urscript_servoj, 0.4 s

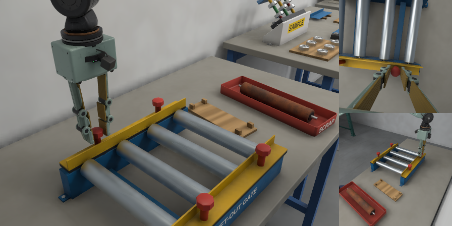R joints -38 61 56 0 63 -142, 845 626 148, 0 0 -100, 1 100 0, 38. Torso joints 151. Base. Camera 224 1004 611, 59 -62 -51, -73 -69 -1
servoj([-0.6560, 1.0567, 0.9852, -0.0019, 1.0997, -2.4762])
rq_move(200)
set_torso([0.151])
set_base([0.000, 0.000, 0.0000])

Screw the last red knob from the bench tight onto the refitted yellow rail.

servoj([-0.6562, 1.0577, 0.9829, -0.0020, 1.1018, -1.9284])
rq_move(255)
set_base([0.000, 0.000, 0.0001])
